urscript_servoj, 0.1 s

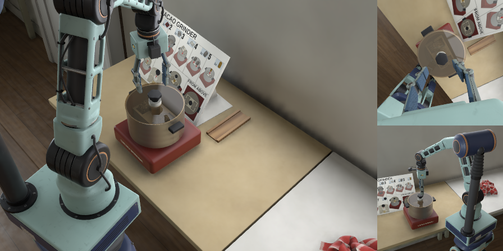R joints -5 15 13 112 -4 54 140, 435 120 302, -1 0 -100, 87 -49 -1, 75. Torso joints 447. Base. Camera -314 -543 1160, 56 39 -73, 58 -82 0
servoj([-0.0921, 0.2560, 0.2240, 1.9562, -0.0681, 0.9441, 2.4361])
rq_move(116)
set_torso([0.447])
set_base([0.000, 0.000, 0.0000])

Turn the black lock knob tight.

servoj([-0.0849, 0.1602, 0.2266, 2.0027, -0.0442, 1.0001, 2.4199])
rq_move(107)
